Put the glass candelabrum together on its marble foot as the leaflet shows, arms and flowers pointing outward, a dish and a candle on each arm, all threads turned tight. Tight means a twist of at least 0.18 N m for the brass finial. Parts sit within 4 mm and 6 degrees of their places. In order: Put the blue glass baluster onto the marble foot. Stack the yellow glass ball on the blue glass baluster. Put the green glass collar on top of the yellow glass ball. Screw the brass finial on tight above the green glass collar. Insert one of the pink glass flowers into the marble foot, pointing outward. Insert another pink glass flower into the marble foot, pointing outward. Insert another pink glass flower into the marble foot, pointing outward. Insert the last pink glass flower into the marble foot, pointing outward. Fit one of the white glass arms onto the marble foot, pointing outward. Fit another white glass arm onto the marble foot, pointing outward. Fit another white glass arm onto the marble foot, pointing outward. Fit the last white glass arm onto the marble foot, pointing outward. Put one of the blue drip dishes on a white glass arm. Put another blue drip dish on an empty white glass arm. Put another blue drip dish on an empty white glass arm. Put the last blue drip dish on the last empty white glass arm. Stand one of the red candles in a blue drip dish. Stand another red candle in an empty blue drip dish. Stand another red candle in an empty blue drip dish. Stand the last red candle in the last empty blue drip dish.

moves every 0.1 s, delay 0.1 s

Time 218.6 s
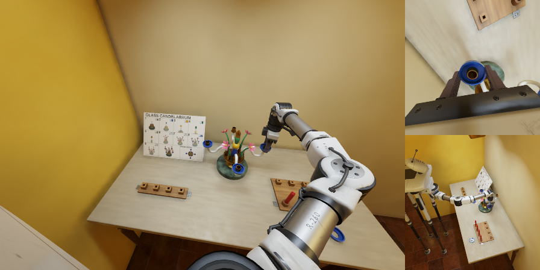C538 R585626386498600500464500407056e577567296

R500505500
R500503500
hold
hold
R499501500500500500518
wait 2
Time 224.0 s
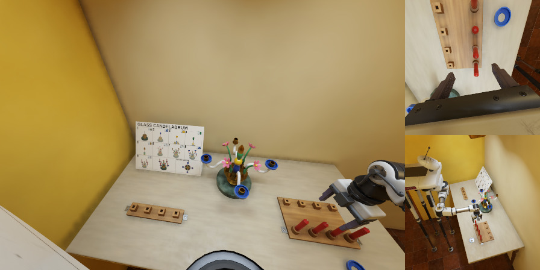C538 R614627298496600503505503400085e586567211

R529532452499493499500
R531537458499493498500
R532541468499494498500
R531542477499496498500
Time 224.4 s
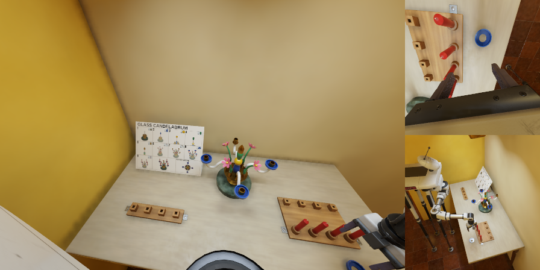C538 R626641277497600501516502401085e581574199

R525539486499497498500
R517533492499498498500
R509525497
R505518499
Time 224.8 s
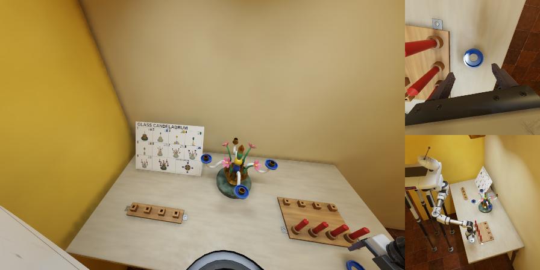C538 R637657270499600500521500402085e582582200

R502510500
hold
hold
hold
